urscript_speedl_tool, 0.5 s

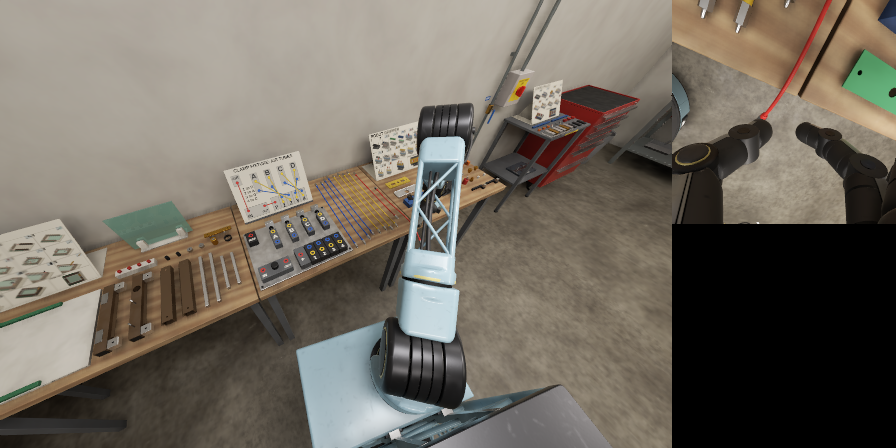R 448 890 805, 10 99 14, 62 -17 77, 23, tips 0 -24 176, 30 123 159, 0 22 178, -30 123 159. Base. Head -17 49. Camera 1835, 0 75 66, 100 0 0

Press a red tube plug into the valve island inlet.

speedl(in_tool([-0.036, -0.057, 0.073, -0.29, -0.34, 1.11]), a=5)
rq_move(215)
set_thumb([0.000, 0.000, 0.000])
set_index([0.000, 0.000, 0.000])
set_middle([0.000, 0.000, 0.000])
set_ring([0.000, 0.000, 0.000])
set_base([0.000, 0.000, 0.000])
set_head([0.00, 0.00])
